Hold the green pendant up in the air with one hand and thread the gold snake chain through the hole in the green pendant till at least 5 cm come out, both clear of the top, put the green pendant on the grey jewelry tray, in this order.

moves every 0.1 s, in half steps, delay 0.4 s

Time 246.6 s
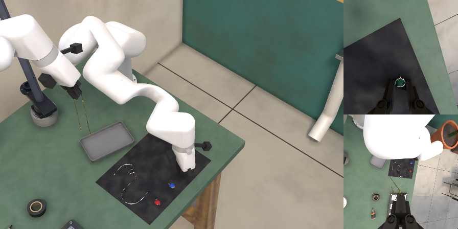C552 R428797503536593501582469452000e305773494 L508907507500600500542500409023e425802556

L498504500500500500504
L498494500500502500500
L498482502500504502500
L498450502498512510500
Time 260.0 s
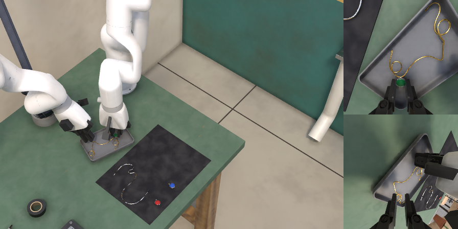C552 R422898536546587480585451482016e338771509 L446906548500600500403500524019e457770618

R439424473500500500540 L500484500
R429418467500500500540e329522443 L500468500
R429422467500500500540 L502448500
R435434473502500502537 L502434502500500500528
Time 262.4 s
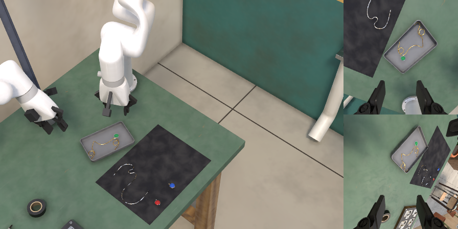C552 R399871526546587481585451481061e286782489 L449875550500600500403500524060e471784650

hold
hold
hold
hold
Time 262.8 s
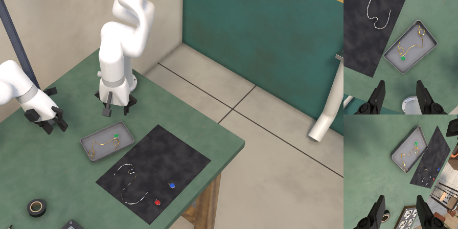C552 R399871526546587481585451481061e286782489 L449875550500600500403500524060e471784650

done
